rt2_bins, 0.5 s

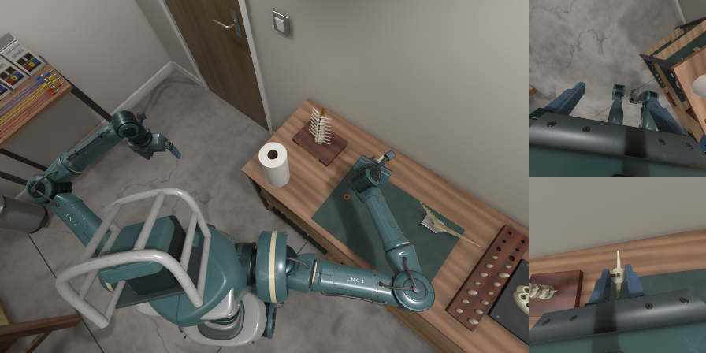R 418 -559 149, 61 -42 -67, -57 -82 -1, 26. L 418 214 252, 0 0 -100, 0 -100 0, 110. Base. Camera 22 -289 1032, 36 14 -92, 4 -99 -14

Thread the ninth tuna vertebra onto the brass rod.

0 152 165 163 127 128 201 206 128 128 128 128 128 128 0 128 128 128
